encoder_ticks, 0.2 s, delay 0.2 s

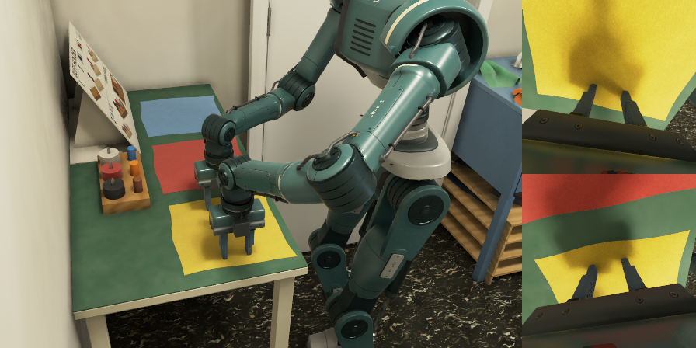R joints 27 -4 -46 73 17 -95 -56, 418 18 793, 0 0 -100, -98 -19 0, 45. L joints 59 43 -99 98 -119 65 -16, 391 192 793, 0 -1 -100, -98 -19 0, 44. Torso joints 488. Base. Camera 475 1065 1583, -12 -82 -55, -99 12 4
2358,2001,1523,2873,2240,971,1416,45,2722,2534,920,3158,699,2783,1865,44,488,0,0,2048

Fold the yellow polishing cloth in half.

2358,2000,1524,2864,2243,975,1413,40,2718,2534,920,3155,701,2776,1861,38,488,0,0,2048
